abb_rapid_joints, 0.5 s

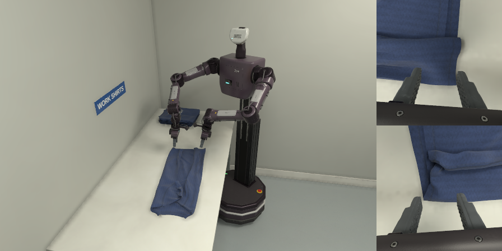R joints 70 37 -100 76 -65 -15 2, 514 -233 875, 5 -7 -100, 81 59 0, 50. L joints 55 13 -92 88 -60 -38 98, 388 -77 874, 16 -21 -97, -80 -60 0, 51. Torso joints 869. Base. Camera 1606 1052 1909, -61 -64 -47, -71 71 -4
T_ROB_R: MoveAbsJ [70.3,36.8,-99.9,76.2,-65.4,-15.4,2.4], vmax, fine, tool0;
T_ROB_R: g_MoveTo 49.8;
T_ROB_L: MoveAbsJ [54.6,12.8,-91.8,88.0,-59.6,-37.8,97.7], vmax, fine, tool0;
T_ROB_L: g_MoveTo 50.5;
Set_torso [868.7];
Set_base [0.0,0.0,0.0];

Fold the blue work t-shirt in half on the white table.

T_ROB_R: MoveAbsJ [68.4,34.9,-100.3,71.4,-62.7,-13.5,-1.0], vmax, fine, tool0;
T_ROB_R: g_MoveTo 53.8;
T_ROB_L: MoveAbsJ [53.6,10.4,-92.7,82.6,-58.3,-36.7,95.3], vmax, fine, tool0;
T_ROB_L: g_MoveTo 53.5;
